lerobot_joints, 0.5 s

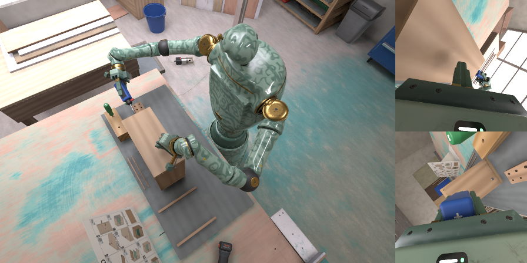R joints 48 54 -20 80 144 -90 70, 565 -314 253, 33 86 -38, -41 -23 -88, 42. L joints 81 34 -50 101 109 -92 117, 559 73 331, 35 -61 -71, 35 -62 70, 0. Torso joints 312. Base. Camera 647 444 1183, -28 -35 -89, -83 56 4
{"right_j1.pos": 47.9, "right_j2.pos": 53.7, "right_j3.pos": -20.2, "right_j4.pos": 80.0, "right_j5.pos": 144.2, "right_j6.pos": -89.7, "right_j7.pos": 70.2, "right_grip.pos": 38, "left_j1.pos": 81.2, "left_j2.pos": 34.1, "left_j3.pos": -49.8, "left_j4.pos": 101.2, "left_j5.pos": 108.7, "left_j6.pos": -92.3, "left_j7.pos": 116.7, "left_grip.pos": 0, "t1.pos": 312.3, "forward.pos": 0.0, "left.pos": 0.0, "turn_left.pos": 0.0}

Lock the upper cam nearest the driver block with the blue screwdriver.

{"right_j1.pos": 38.8, "right_j2.pos": 51.4, "right_j3.pos": -11.9, "right_j4.pos": 78.2, "right_j5.pos": 156.0, "right_j6.pos": -92.9, "right_j7.pos": 73.3, "right_grip.pos": 29, "left_j1.pos": 81.3, "left_j2.pos": 34.2, "left_j3.pos": -49.8, "left_j4.pos": 101.3, "left_j5.pos": 108.8, "left_j6.pos": -92.3, "left_j7.pos": 116.9, "left_grip.pos": 0, "t1.pos": 311.5, "forward.pos": 0.0, "left.pos": -0.1, "turn_left.pos": 0.0}
